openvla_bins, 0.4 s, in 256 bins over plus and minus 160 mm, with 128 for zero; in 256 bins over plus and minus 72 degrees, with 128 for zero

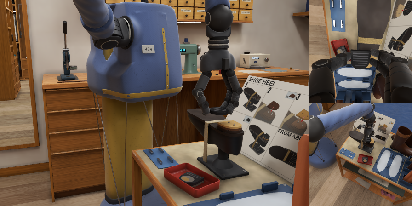R 191 13 888, 2 97 24, 94 -10 34, 51, tips 0 -37 176, 15 37 177, -15 36 178. Camera 416, 0 -98 -22

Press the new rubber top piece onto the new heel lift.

158 132 118 128 130 128 60 128 128 128 128 128 128 128 128 128
